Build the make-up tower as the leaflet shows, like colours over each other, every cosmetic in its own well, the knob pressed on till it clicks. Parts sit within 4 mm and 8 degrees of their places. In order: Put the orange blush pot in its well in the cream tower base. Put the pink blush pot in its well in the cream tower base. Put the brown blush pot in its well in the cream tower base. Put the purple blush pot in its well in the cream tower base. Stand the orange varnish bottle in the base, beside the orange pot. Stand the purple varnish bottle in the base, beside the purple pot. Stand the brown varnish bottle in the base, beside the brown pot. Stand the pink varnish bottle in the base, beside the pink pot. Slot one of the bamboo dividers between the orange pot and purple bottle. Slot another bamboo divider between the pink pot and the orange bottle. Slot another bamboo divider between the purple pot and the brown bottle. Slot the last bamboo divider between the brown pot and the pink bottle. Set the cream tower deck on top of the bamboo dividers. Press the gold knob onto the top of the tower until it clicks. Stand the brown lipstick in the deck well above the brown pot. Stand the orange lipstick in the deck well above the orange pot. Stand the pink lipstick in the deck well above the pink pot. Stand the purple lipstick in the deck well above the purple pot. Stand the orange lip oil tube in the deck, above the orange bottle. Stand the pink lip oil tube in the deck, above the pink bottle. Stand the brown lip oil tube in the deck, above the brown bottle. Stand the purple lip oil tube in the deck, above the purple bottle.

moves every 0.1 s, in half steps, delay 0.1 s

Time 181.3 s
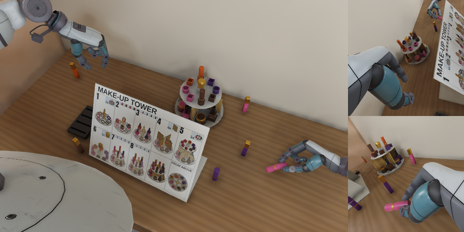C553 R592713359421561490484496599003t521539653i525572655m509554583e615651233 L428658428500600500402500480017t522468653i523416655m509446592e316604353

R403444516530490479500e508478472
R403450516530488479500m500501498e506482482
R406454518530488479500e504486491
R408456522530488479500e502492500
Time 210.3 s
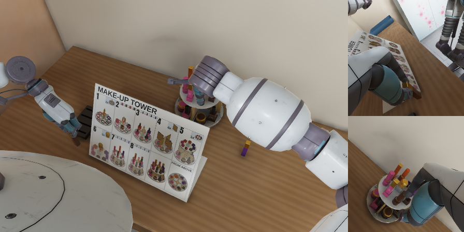C553 R522674401501600505512494599019t521531653i523586655m509554592e602634292 L404688381505600496413506549001t522457653i524426654m509446586e299613329

R536526449498460502500 L502386502
R539528451498460502500 L502386500m500500496
R539526455498460502500 L502386502
R542526458498460502500 L502386502m500500496
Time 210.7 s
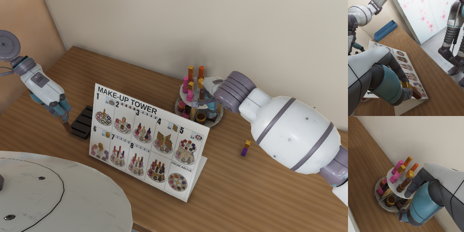C553 R530680390499600505481495598019t521531653i523586655m509554592e610635276 L404662381505600496413506548001t522457653i524426654m509446581e298611326

R547528461498460502500 L511388506
R552528464500462502500e523492436 L526392509m500499498
R555526468500462502500e520488442 L550402516500498500500
R557526471498460502500e509492467 L570416522e541482569
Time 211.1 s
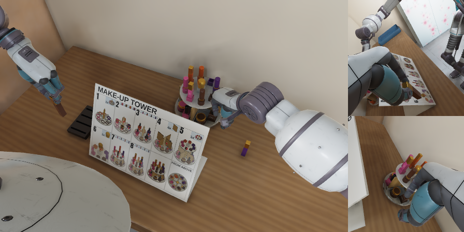C553 R540685383498600505455495589019t521531653i523586655m509554592e615633262 L411641383506600497412506548001t522457653i524426654m509445579e301610332

R561526477498460502500e512498459 L588438528498496500500e552476581
R561528479500460502500 L606452535498496500500
R563528480501462504500 L618470536500496500500
R563534478500462502500 L611502533500494500500
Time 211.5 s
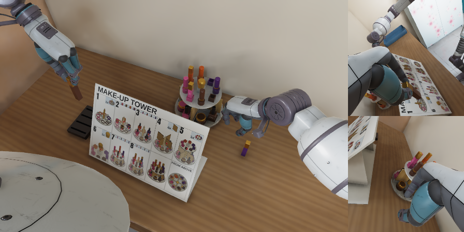C553 R551690379496600504435494576019t521531653i523586655m509554592e617634255 L428633389505600496411506546001t522457653i524426654m509445579e313605349

R559532479500462502500 L611508534502494498500
R553532481500466500500 L609510534502494498500
R540532487500474500500 L609510534e574488568
R527530492498484500500e497508503 L609512534502494498500e579484565
